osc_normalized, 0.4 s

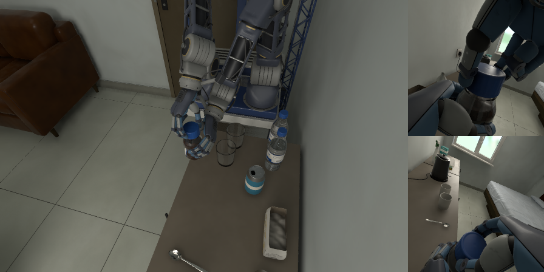R 643 -38 319, 19 29 -94, 84 -55 0, 40, tips 13 14 104, 20 66 105, 6 68 105, -9 36 46. L 654 -49 253, 60 -67 -43, -75 -66 -2, 37, tips 13 -15 104, 18 -63 105, 3 -65 105, -10 -71 101. Camera 1054 145 804, -62 -22 -76, -27 96 -6

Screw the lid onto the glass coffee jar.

[0.008, -0.003, -0.001, 0.009, 0.002, -0.817, 0.37, 0.000, 0.000, 0.000, 0.000, 0.000, 0.000, 0.000, 0.000, 0.000, 0.000, 0.000, 0.000, 0.009, 0.012, 0.002, -0.001, 0.001, 0.287, 0.45, 0.000, 0.000, 0.000, 0.000, 0.000, 0.000, 0.000, 0.000, 0.000, 0.000, 0.000, 0.000]
